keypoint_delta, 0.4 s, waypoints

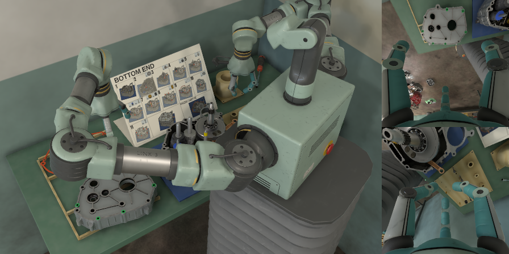R 179 1019 1230, -1 100 -1, 60 1 80, 34, tips 0 -25 147, 22 12 147, -21 13 147. L -241 893 892, 0 100 0, 65 0 76, 142, tips 0 82 147, 71 -41 147, -71 -41 147. Base. Camera 1295, 0 70 71, 100 0 0

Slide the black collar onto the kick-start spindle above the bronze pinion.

R621607553487501508515500492t500500500i500500500m500500500 L500500500 B500500500
